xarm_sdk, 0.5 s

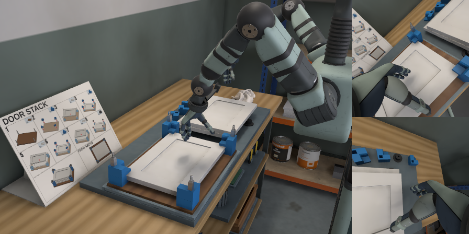R 506 -396 185, -28 36 -89, 56 -69 -46, 81, tips 12 -10 103, 18 88 105, 3 89 105, -11 90 102. L 422 168 163, -41 -19 -89, -91 7 40, 81, tips 13 11 103, 18 -89 104, 3 -90 105, -11 -90 102. Base. Camera 20 1209 716, 39 -83 -41, -90 -44 3
right.set_servo_cartesian([505.8, -395.6, 184.7, -152.8, -0.4, 39.1])
right.set_gripper_position(850)
right.move_thumb(12.2, -10.3, 103.2)
right.move_index(17.6, 87.7, 104.7)
right.move_middle(3.4, 89.5, 105.0)
right.move_ring(-10.6, 90.3, 101.8)
left.set_servo_cartesian([421.7, 167.9, 162.8, 155.9, -11.7, -89.5])
left.set_gripper_position(850)
left.move_thumb(12.6, 10.6, 103.2)
left.move_index(17.5, -88.5, 104.4)
left.move_middle(3.2, -89.6, 105.1)
left.move_ring(-10.8, -89.9, 102.3)
base.move(0.0, 0.0, 0.0)

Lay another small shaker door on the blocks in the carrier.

right.set_servo_cartesian([501.0, -404.7, 168.6, -141.5, -0.5, 15.7])
right.move_thumb(12.3, -10.5, 103.5)
right.move_index(17.7, 89.1, 104.2)
right.move_middle(3.5, 89.4, 105.4)
right.move_ring(-10.4, 89.7, 102.1)
left.set_servo_cartesian([449.4, 82.7, 158.2, 146.3, -7.1, -54.5])
left.move_thumb(12.6, 10.6, 103.5)
left.move_index(17.5, -88.8, 104.3)
left.move_middle(3.7, -89.1, 105.5)
left.move_ring(-10.8, -89.6, 102.0)
base.move(-0.1, 0.1, 0.0)
